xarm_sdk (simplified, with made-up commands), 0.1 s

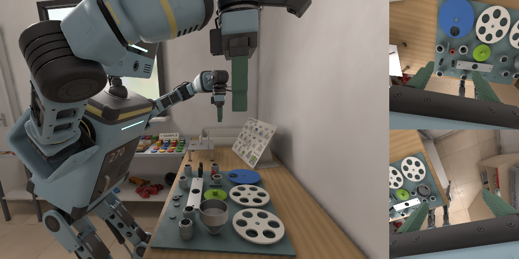R 569 -348 494, 0 0 -100, 0 -100 0, 110. L 487 313 357, 0 1 -100, 2 -100 -1, 79. Base. Camera 563 -689 517, -21 96 -21, 98 20 -4
right.set_servo_cartesian([568.9, -348.3, 493.6, 180.0, -0.2, 0.0])
right.set_gripper_position(850)
left.set_servo_cartesian([486.6, 313.0, 357.0, -179.6, 0.0, 1.0])
left.set_gripper_position(613)
base.move(0.0, 0.0, 0.0)

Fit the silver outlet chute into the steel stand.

right.set_servo_cartesian([569.0, -348.4, 493.7, 180.0, -0.2, 0.0])
left.set_servo_cartesian([485.0, 300.8, 304.0, -180.1, 0.2, 1.5])
left.set_gripper_position(536)
base.move(-0.3, -0.1, 0.0)
